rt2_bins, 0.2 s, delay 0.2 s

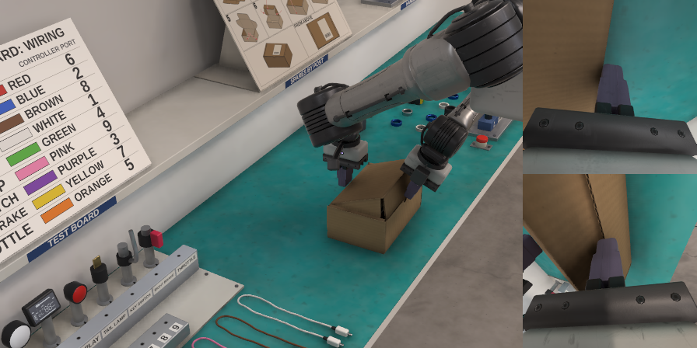R 287 -130 907, 40 1 -92, -92 -3 -40, 0. L 452 -110 902, 0 0 -100, 100 3 0, 0. Base. Camera -262 1238 1816, 50 -70 -51, -83 -56 -5

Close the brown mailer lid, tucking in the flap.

0 128 128 128 128 128 128 254 114 138 143 117 128 128 254 128 128 128
